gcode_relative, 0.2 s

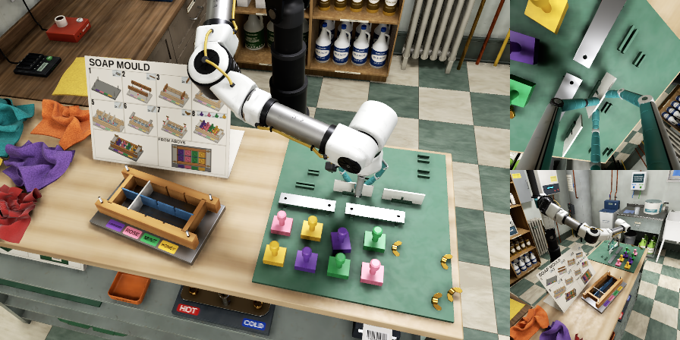R 543 -287 45, -13 19 -97, -55 80 23, 24, tips 0 4 196, 21 15 199, -22 14 200. Base. Camera 899 -878 914, -51 39 -76, 66 75 -6

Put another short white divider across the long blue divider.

G91 G1 X0.0 Y0.0 Z0.0 A0.0 B0.0 C0.0 S22.2
